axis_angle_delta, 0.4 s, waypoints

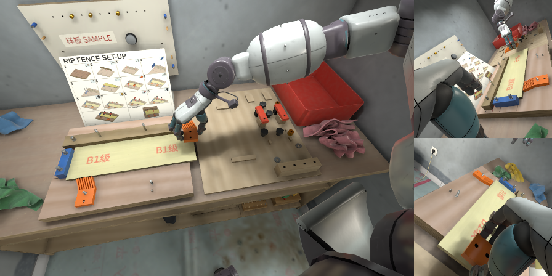R 541 -172 119, 1 1 -100, 17 99 1, 49, tips 22 25 153, 30 97 155, 5 92 153. L 636 511 242, 9 -33 -94, -22 91 -35, 119, tips 21 14 152, 30 -130 154, 6 -130 154. Base. Head -27 54. Camera 142 -34 656, 53 -27 -81, -46 -89 0

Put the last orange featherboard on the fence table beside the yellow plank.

right position: -6.5 13.8 -0.4; rotation: 0.16 0.11 0.98 2.4; gripper: 3.5; thumb: 0.4 2.6 -0.6; index: -0.1 -2.1 -0.4; middle: 0.0 -0.7 -0.2
left position: 0.0 0.0 -0.1; index: 0.0 0.0 0.0; middle: 0.0 0.0 0.0
head: 0.1 0.0
